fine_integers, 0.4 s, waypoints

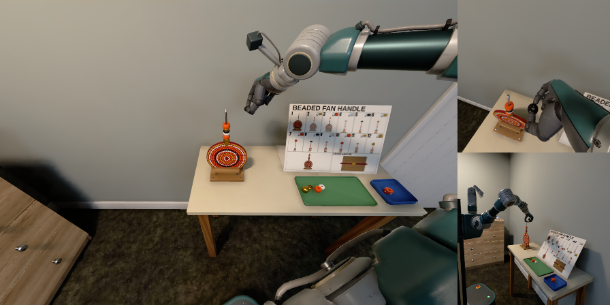R 516 -287 324, 19 38 -91, 89 -46 -1, 10, tips 18 29 107, 18 63 109, 6 44 65, -10 43 57, -22 41 52. Base. Head -25 42. Camera 127 -40 555, 67 -31 -67, -42 -91 0
51624,-28726,32371,-24440,-14887,-5318,984,1790,2871,10719,1785,6270,10896,623,4438,6451,-961,4256,5719,-2153,4080,5240,0,0,0,-4368,7324

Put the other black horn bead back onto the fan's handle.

55783,-23366,32511,-24152,-15127,-5375,0,1744,3194,10498,1889,5636,10650,622,4389,6525,-973,4190,5739,-2125,4080,5237,4,5,1,-4349,7330
